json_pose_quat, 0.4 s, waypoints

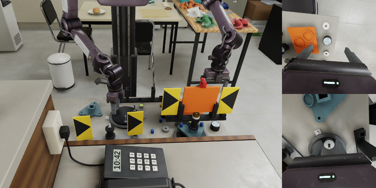R 309 -46 40, 0 0 -100, -96 29 0, 44. L 266 453 113, 0 0 -100, 0 100 0, 110. Base. Camera 1193 -2 764, -81 7 -58, 7 100 3
{"right": {"position": [0.309, -0.046, 0.040], "rotation": [0.000, 0.595, -0.804, -0.001], "gripper": 0.044}, "left": {"position": [0.266, 0.453, 0.113], "rotation": [0.001, -0.002, -1.000, 0.000], "gripper": 0.110}, "base": [0.000, 0.000, 0.000]}

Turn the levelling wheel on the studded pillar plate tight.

{"right": {"position": [0.309, -0.046, 0.041], "rotation": [0.000, 0.876, -0.482, -0.001]}, "left": {"position": [0.265, 0.453, 0.113]}}
